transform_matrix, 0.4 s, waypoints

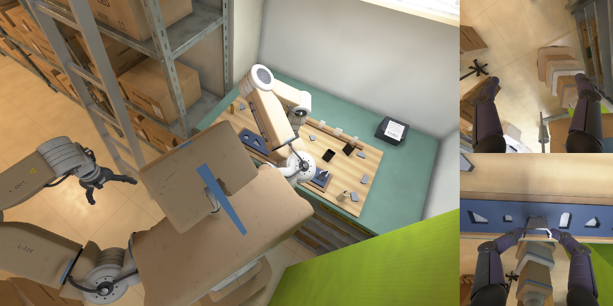R 219 -462 102, 1 -1 -100, -91 -42 0, 42, tips 0 -29 146, 0 30 146. L 318 259 255, 0 0 -100, 0 -100 0, 126, tips 0 75 146, 0 -74 147. Base. Camera -139 47 979, 45 -27 -85, -51 -86 0
right matrix: 0.417 -0.909 0.006 0.219 -0.909 -0.417 -0.008 -0.462 0.010 -0.002 -1.000 0.102; gripper: 0.042; thumb: 0.000 -0.029 0.146; index: 0.000 0.030 0.146
left matrix: 1.000 0.001 -0.002 0.318 0.001 -1.000 -0.001 0.259 -0.002 0.001 -1.000 0.255; gripper: 0.126; thumb: 0.000 0.075 0.146; index: 0.000 -0.074 0.147
base: 0.000 0.000 0.000

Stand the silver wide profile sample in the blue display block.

right matrix: 0.417 -0.909 0.008 0.218 -0.909 -0.417 -0.020 -0.462 0.022 0.001 -1.000 0.093; gripper: 0.027; thumb: 0.000 -0.015 0.142; index: 0.000 0.008 0.140
left matrix: 1.000 0.001 -0.002 0.318 0.001 -1.000 -0.001 0.258 -0.002 0.001 -1.000 0.255
